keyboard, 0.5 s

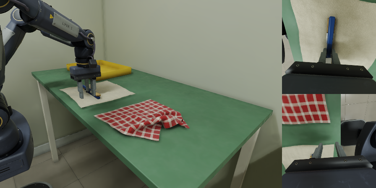R -218 267 677, 0 100 0, -76 0 -65, 43. L -264 311 871, 0 100 0, 76 0 65, 16. Base. Camera 340, 1 36 93, 100 -3 0

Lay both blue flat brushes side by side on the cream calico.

L> f1 z14
